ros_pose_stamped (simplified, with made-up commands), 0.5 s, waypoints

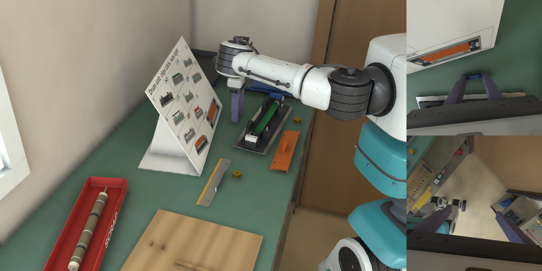R 290 -331 321, 0 0 -100, 0 -100 0, 128. L 583 273 15, 0 0 -100, 81 -58 0, 45. Base. Camera -620 752 782, 80 -24 -55, -28 -96 1
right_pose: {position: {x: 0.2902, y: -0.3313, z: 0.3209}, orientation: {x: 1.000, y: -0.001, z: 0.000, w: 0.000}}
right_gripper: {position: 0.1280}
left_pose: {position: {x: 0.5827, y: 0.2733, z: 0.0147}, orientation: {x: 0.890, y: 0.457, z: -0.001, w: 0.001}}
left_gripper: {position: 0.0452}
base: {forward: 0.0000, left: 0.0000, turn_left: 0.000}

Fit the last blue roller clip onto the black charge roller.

left_pose: {position: {x: 0.5705, y: 0.2746, z: 0.0775}, orientation: {x: 0.934, y: 0.358, z: 0.001, w: 0.001}}
left_gripper: {position: 0.0353}
base: {forward: -0.0001, left: -0.0001, turn_left: 0.000}
